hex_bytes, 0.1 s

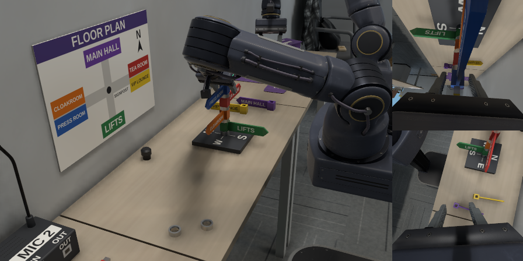R 257 401 1436, -4 92 -38, -99 0 11, 52. L 75 447 1203, 31 71 64, -90 0 43, 52. Base. Camera 1381, -2 44 90, 100 4 0

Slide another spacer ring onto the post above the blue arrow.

800800800800800800868800800800800800800876800800800
